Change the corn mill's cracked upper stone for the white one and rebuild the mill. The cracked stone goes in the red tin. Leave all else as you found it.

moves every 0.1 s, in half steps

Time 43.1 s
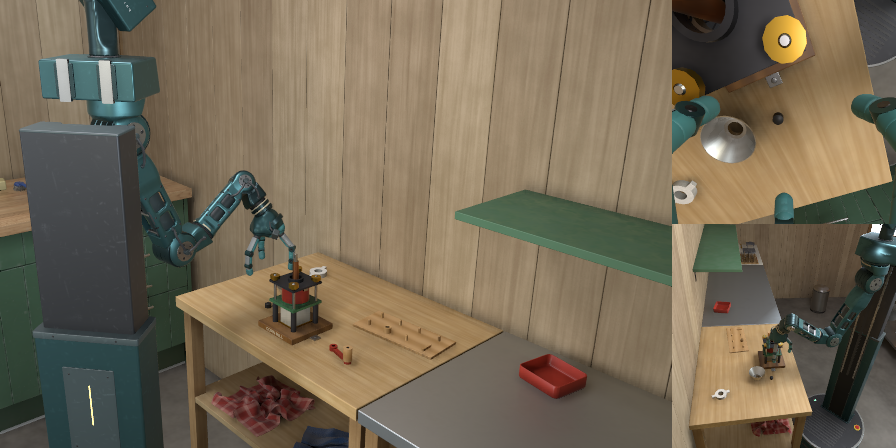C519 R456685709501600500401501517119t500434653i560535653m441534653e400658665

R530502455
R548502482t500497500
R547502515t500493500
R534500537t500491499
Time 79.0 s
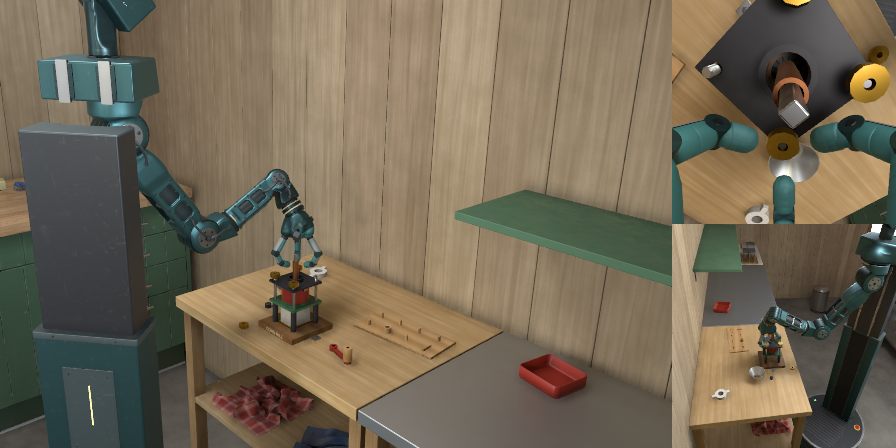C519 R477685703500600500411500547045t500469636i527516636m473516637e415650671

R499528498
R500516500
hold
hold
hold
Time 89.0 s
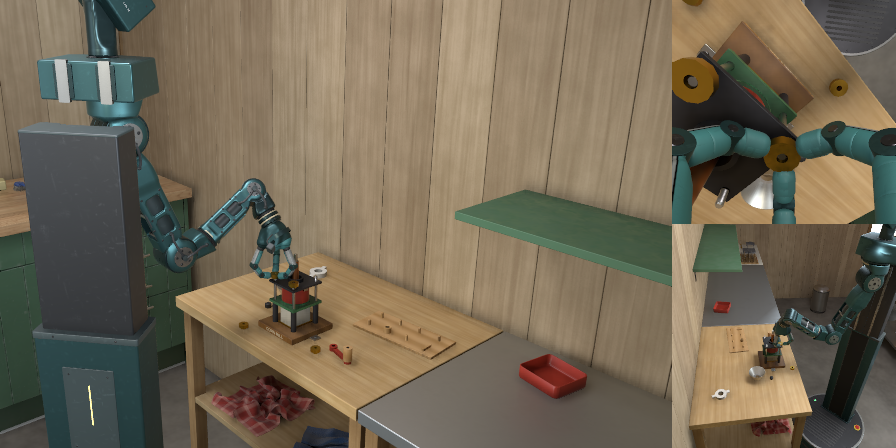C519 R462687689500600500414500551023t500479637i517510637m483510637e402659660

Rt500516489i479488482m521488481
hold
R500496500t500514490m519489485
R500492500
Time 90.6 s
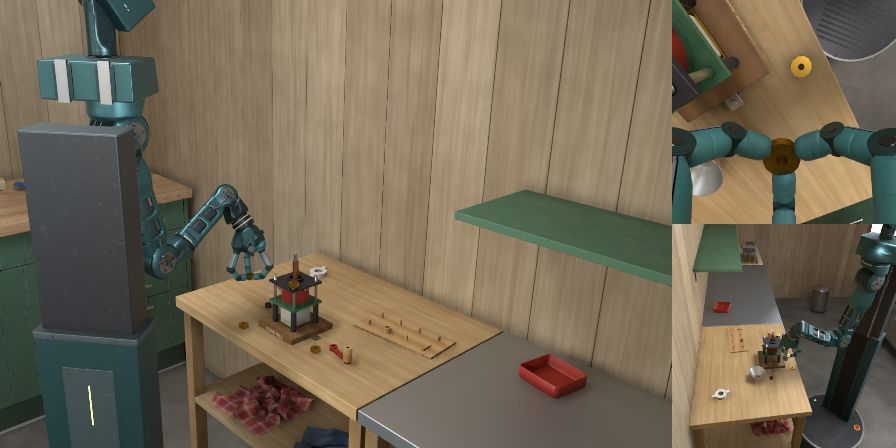C519 R443697700500600500404501527020t500481635i516509635m485509634e390662655

R484606512501470502500
R488602505502476499500
R493588501502482499500
R497570500502488499500
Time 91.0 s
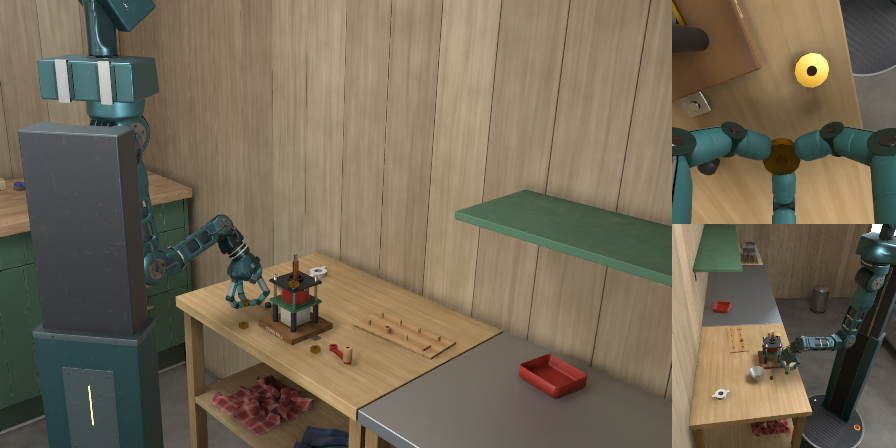C519 R440716702500600500401500511020t500481635i516509635m485509634e385664649

R499550498
R500530500
R500512500
hold
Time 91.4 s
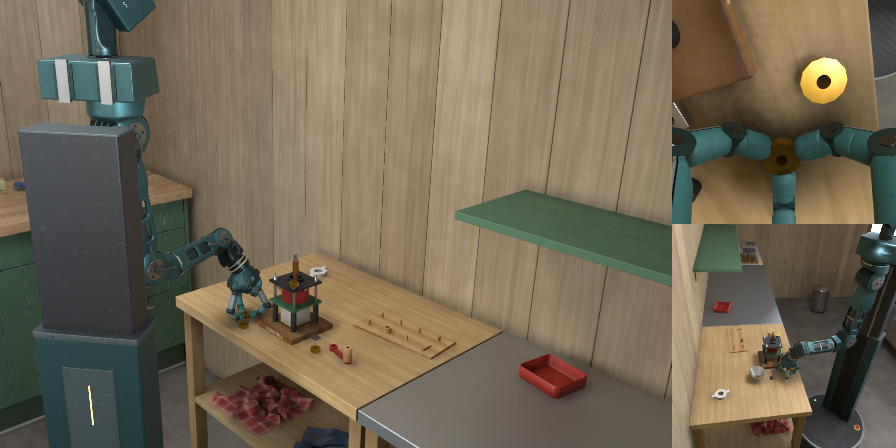C519 R440725702500600500400500507020t500481635i516509635m485509634e385664648

hold
Rt500508495i488493491m511493494
Rt500501500i498499500m502499500
Rt500499500i501500500m500500499
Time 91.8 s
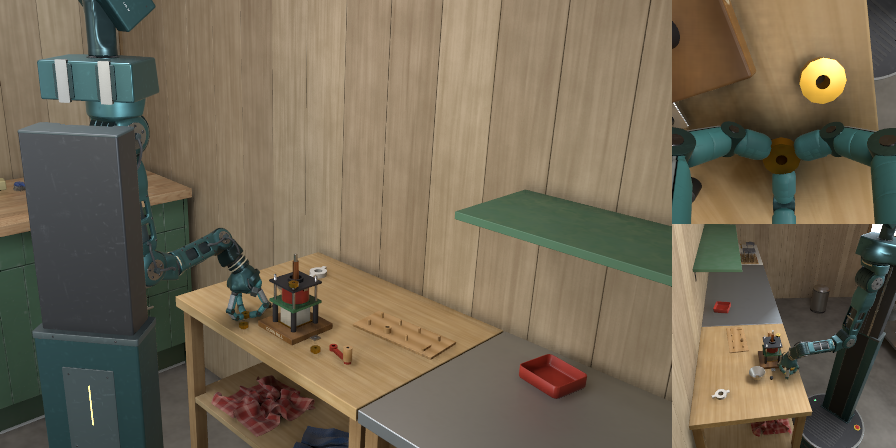C519 R440725702501600500400501507021t500480635i516509635m484509635e385664648

Rt500499500i501501500m500500499
Rt500498499i501501499m499500499
Rt500498499i502501499m499501499
Rt500491501i508505500m492504500
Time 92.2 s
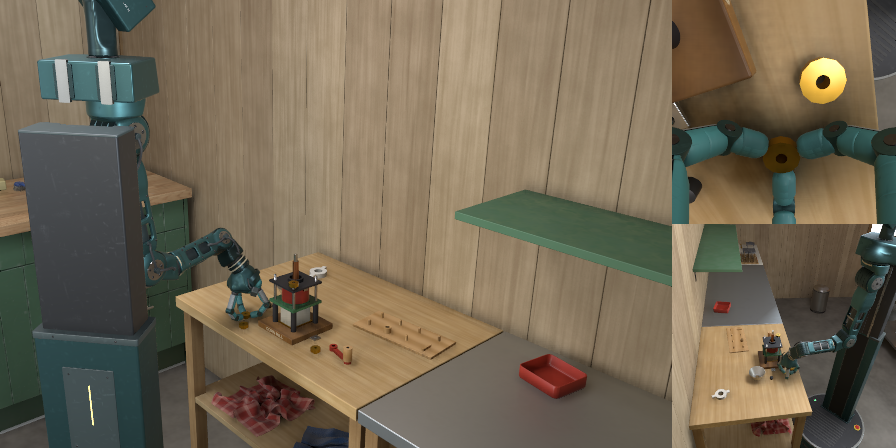C519 R440725702501600500400501507026t500477635i518510636m482510635e385664648

Rt500490501i509505501m490506501
Rt500494501m492505501
hold
R500490500
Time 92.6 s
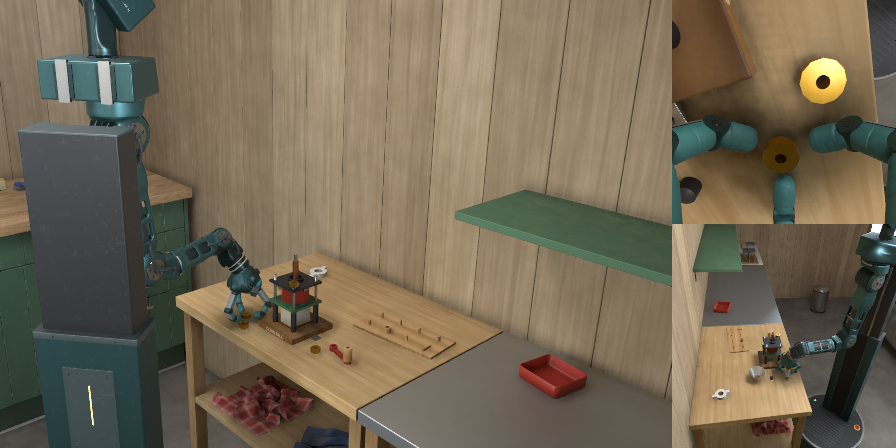C519 R440725702501600500400501507045t500469637i526515636m473515636e385664648

R500472500
R496448495
R492424488
R490410477
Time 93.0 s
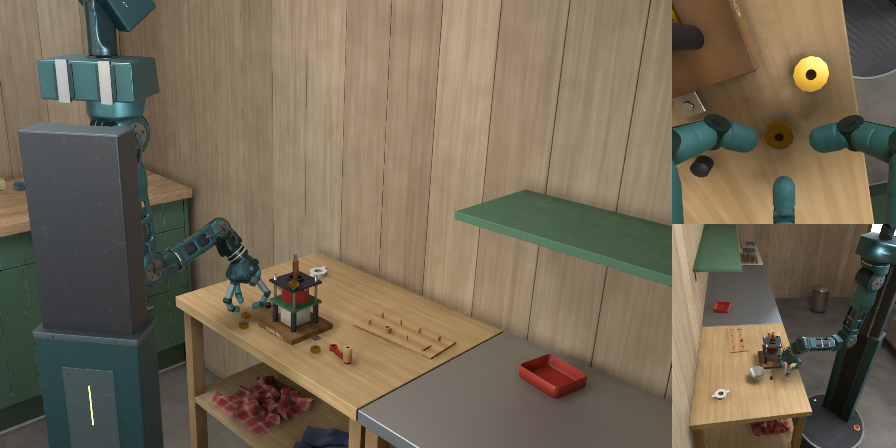C519 R439715701501600501400501507045t500469637i526515636m473516636e384664647

R491404465
R499404459
R515408453
R536418450
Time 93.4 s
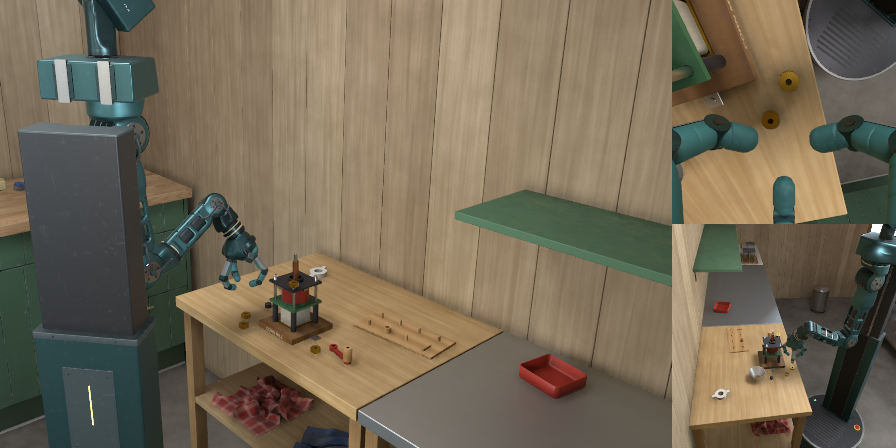C519 R439694692501600501400501507045t500469637i526515636m473516636e384664646

R555430450
R572444451
R586460455
R594474461
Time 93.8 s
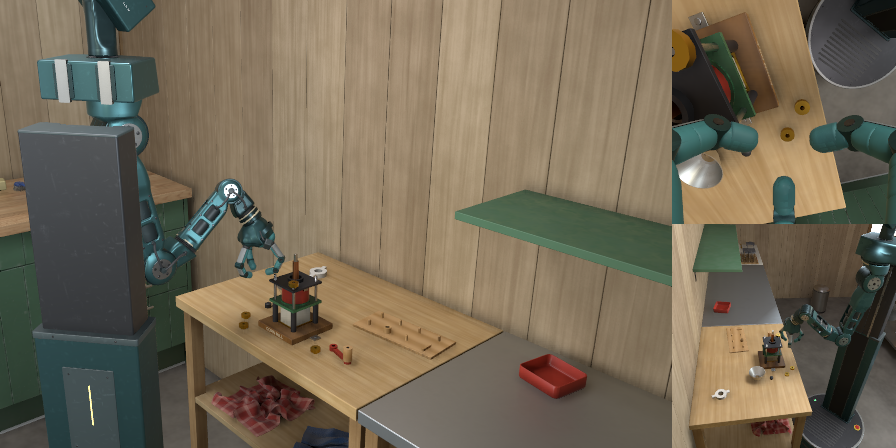C519 R451683683500600501400500507045t500469637i526515636m473516636e393663650

R595486466
R587496472
R574504478
R554510485
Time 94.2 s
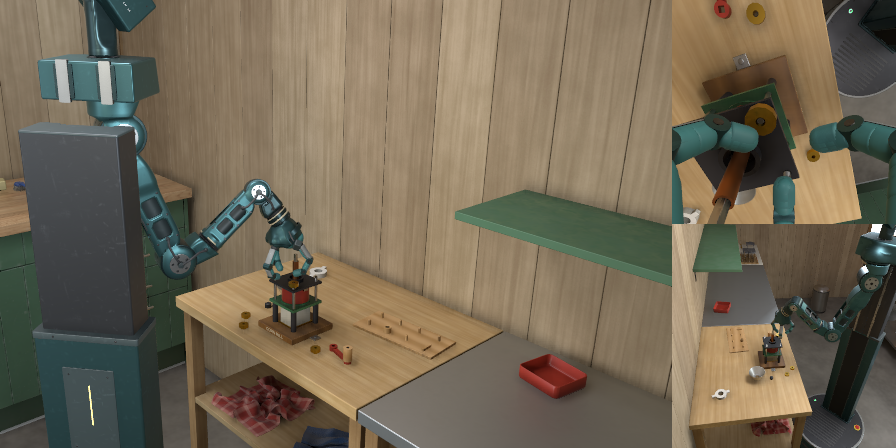C519 R470681676500600501400500507045t500469637i526515636m473516636e405660653

R532518491
R513526497
R503530500
R500526500
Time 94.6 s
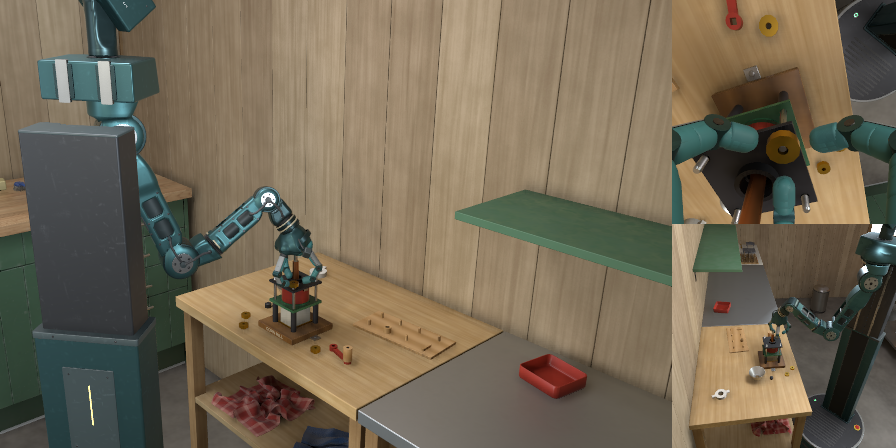C519 R476686675500600500400500507045t500469637i526515636m473516636e406659652

R500514500
R500504500
hold
hold
Rt500503500i496498500m504498501
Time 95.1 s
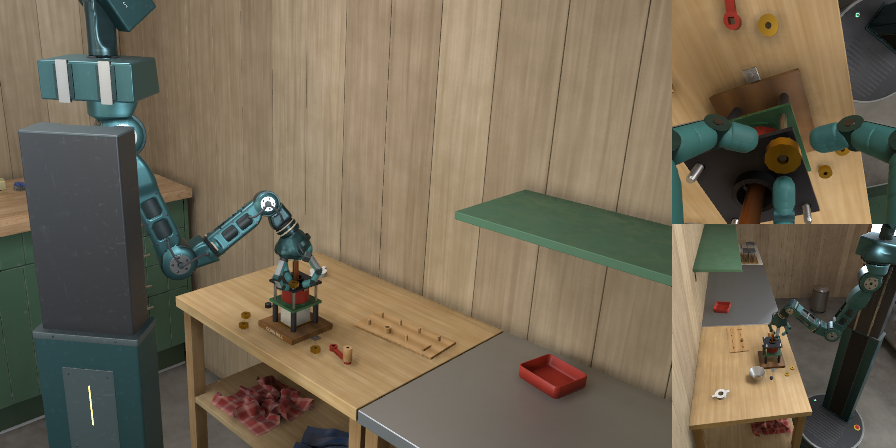C519 R476688675501600500400500507045t500469637i526515636m473516636e405660652

hold
Rt500503500i496497500m504498500
Rt500505500i496497500m505497500
Ri496497500m505497500
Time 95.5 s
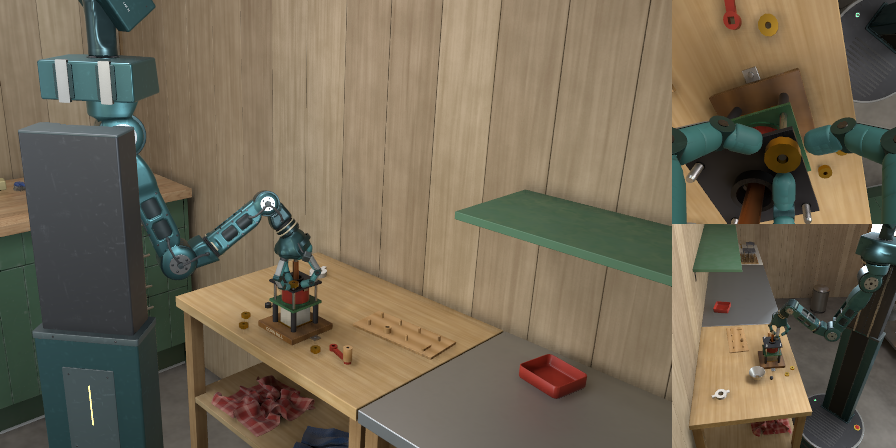C519 R476688675501600500400501507037t500472637i523513636m477513637e405660652

Rt500504500i496497500
Rt500503500i496497500m505497500
Rt500503500i496497500m505497500
Rt500504500i496497500m505497500
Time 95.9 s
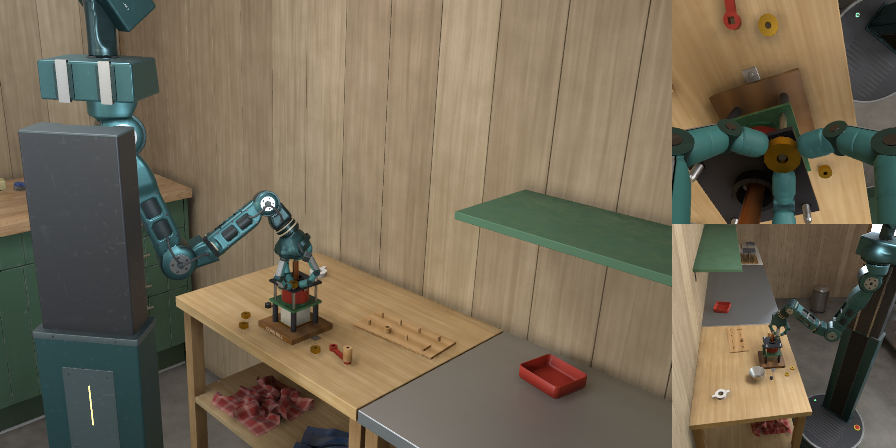C519 R476688675501600500400500507025t500478637i517510637m482510637e405660652

Rt500504500i499500500m500500499
Rt500502498i496498497m505497497
Rt500508494i487493491m513492490
Rt500513490i480489484m521488483
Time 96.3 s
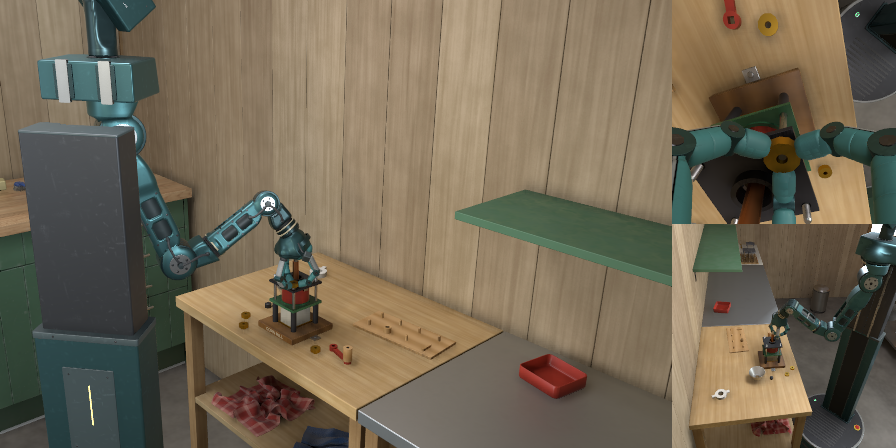C519 R476688675500600500400500507021t500480636i515509636m484509636e405660652

Rt500515489i479488482m522487481
Rm521488483
R502496499i480489484
R502492499
